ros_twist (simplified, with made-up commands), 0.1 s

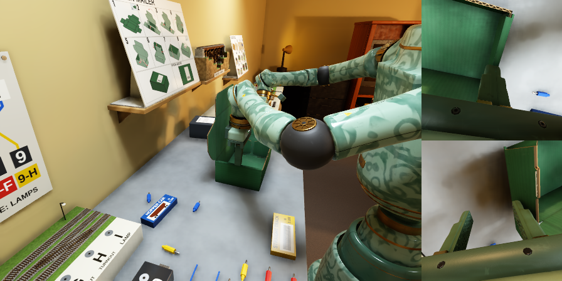R 504 -227 93, 2 48 -88, 3 88 48, 60. L 516 100 93, 1 0 -100, 3 100 0, 0. Base. Camera 388 749 465, 29 -86 -42, -95 -33 1

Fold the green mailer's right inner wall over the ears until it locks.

right_twist: {linear: {x: 0.004, y: 0.164, z: 0.061}, angular: {x: -0.13, y: 0.01, z: 0.00}}
right_gripper: {position: 0.057}
left_twist: {linear: {x: 0.000, y: 0.000, z: 0.000}, angular: {x: 0.00, y: 0.00, z: 0.00}}
left_gripper: {position: 0.000}
cmd_vel: {linear: {x: 0.000, y: 0.000}, angular: {z: 0.00}}
